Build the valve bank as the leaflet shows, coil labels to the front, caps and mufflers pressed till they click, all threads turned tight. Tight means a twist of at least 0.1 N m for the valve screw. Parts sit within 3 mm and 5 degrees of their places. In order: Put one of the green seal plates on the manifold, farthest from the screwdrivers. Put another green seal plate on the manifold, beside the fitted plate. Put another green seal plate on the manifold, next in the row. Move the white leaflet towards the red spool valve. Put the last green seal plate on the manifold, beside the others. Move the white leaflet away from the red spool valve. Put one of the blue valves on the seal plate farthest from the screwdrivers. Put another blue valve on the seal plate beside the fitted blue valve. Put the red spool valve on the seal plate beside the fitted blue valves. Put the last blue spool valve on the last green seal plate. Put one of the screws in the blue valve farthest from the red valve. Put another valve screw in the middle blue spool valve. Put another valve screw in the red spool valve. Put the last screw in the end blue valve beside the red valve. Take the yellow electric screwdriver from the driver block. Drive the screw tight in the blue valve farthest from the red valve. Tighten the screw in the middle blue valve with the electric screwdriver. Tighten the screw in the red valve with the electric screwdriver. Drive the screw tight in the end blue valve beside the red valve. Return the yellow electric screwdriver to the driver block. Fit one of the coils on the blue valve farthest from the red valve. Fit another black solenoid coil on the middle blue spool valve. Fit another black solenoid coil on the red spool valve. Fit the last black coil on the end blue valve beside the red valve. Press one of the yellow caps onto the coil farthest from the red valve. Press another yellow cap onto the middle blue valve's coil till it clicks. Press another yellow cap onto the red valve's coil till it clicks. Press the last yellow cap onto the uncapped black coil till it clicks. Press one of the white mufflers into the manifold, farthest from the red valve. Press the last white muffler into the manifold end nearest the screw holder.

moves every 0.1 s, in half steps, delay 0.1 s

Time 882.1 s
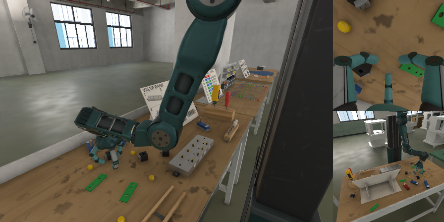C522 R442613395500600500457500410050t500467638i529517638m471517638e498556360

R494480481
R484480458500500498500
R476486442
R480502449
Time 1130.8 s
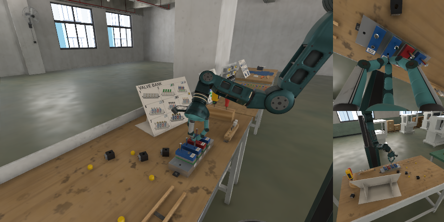C522 R530591409500600500558500582006t500490652i510506652m490506652e601545399

R501508498
R500510500
R500512500
R499510502
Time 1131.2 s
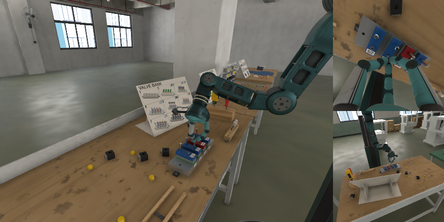C522 R530593409498600502558499582006t500490652i510506652m490506652e602545398

R500510500
R500510500
R500512500
R500512500
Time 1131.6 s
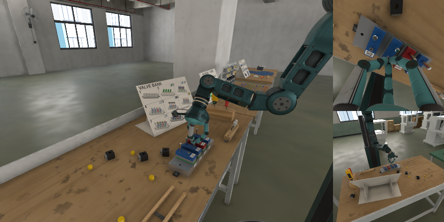C522 R530595409498600502558499582006t500490652i510506652m490506652e602546398

R500510500
R500510500
R500510500
R500512500
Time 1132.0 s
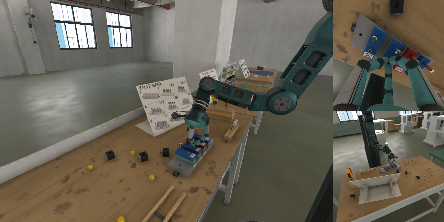C522 R530597409498600502558499582006t500490652i510506652m490506652e602546398

R500512500
R501510498
R500510500
R500508500
